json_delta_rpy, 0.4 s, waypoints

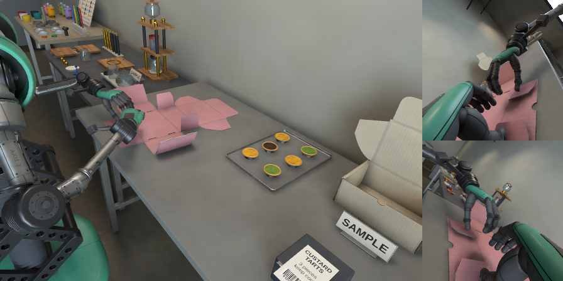R 420 -35 39, 28 50 -82, 40 72 57, 44, tips 16 19 124, 21 77 125, 4 77 126, -12 78 122, -28 80 109. L 419 63 42, 26 -51 -82, -37 73 -57, 44, tips 16 -18 124, 21 -77 125, 4 -77 125, -12 -78 122, -28 -80 109. Base. Camera 118 -959 594, 50 68 -54, 82 -56 5

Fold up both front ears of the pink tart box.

{"right": {"position": {"x": -1.5, "y": -47.4, "z": 35.3}, "rotation": {"roll": 0.0, "pitch": -0.1, "yaw": 0.0}, "grip": 0.47, "thumb": {"thumb_x": -0.5, "thumb_y": -1.4, "thumb_z": 0.2}, "index": {"index_x": 0.0, "index_y": 0.1, "index_z": -0.2}, "ring": {"ring_x": 0.0, "ring_y": 0.1, "ring_z": 0.0}, "little": {"little_x": 0.1, "little_y": -0.1, "little_z": 0.0}}, "left": {"position": {"x": 0.6, "y": 47.7, "z": 34.0}, "rotation": {"roll": -0.1, "pitch": -0.1, "yaw": 0.0}, "grip": 0.45, "thumb": {"thumb_x": 0.3, "thumb_y": 0.1, "thumb_z": 0.0}, "index": {"index_x": 0.0, "index_y": 0.1, "index_z": -0.3}, "ring": {"ring_x": 0.0, "ring_y": -0.6, "ring_z": 0.0}, "little": {"little_x": 0.1, "little_y": 0.1, "little_z": 0.0}}, "base": {"forward": 0.2, "left": 0.0, "turn_left": 0.0}}
